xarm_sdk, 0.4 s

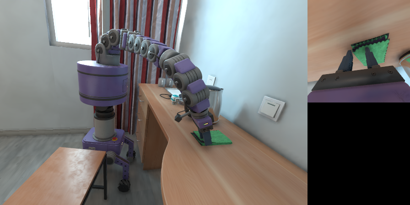R 610 -512 787, 42 4 -91, -9 100 0, 39. Base. Camera 352 -1022 1118, 3 94 -35, 99 1 11
arm.set_servo_cartesian([610.2, -511.8, 787.5, 179.9, 24.9, -175.0])
arm.set_gripper_position(353)
base.move(0.0, 0.0, 0.0)

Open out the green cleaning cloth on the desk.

arm.set_servo_cartesian([610.2, -512.5, 787.4, 179.8, 25.2, -175.0])
arm.set_gripper_position(299)
base.move(0.2, 0.0, 0.0)
